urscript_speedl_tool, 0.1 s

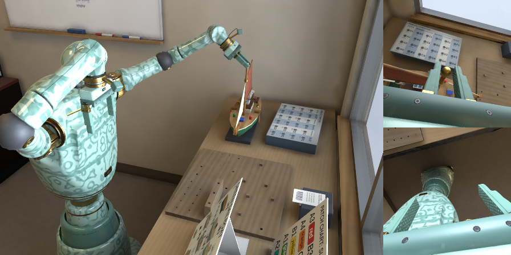R -283 522 951, 0 100 0, -32 0 -95, 110. L 261 583 1609, 72 65 -25, -33 0 -94, 23. Base. Camera 1800, 0 50 87, 100 1 0

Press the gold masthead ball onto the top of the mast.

speedl(in_tool([0.000, 0.000, 0.000, 0.00, 0.00, 0.00]), a=5) # right
rq_move(0) # right
speedl(in_tool([0.007, -0.005, -0.092, 0.00, 0.00, 0.00]), a=5) # left
rq_move(202) # left
set_base([0.000, 0.000, 0.00])
